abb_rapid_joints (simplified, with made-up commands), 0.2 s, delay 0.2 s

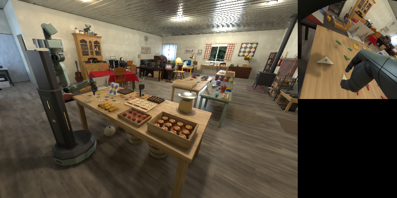R joints 64 -2 118 41 -114 -79, 323 -232 147, 0 0 -100, 84 54 0, 17, tips 20 29 149, 21 78 150, 8 52 90, -13 48 80. Torso joints 758. Base. Camera -1034 -1468 756, 89 24 -38, 27 -96 3
MoveAbsJ [64.3,-2.0,117.6,40.5,-114.0,-79.1], v10, fine, tool0;
g_MoveTo 17.2;
Set_thumb [19.6,29.1,148.9];
Set_index [20.7,78.3,150.2];
Set_middle [7.8,52.4,89.7];
Set_ring [-13.2,48.0,80.1];
Set_torso [758.5];
Set_base [0.0,0.0,0.0];

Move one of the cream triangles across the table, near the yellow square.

MoveAbsJ [53.6,-10.5,118.3,39.1,-109.3,-85.1], v300, fine, tool0;
g_MoveTo 11.3;
Set_thumb [19.7,34.6,148.5];
Set_index [20.5,76.6,150.2];
Set_middle [7.8,52.4,90.5];
Set_ring [-13.2,49.0,80.1];
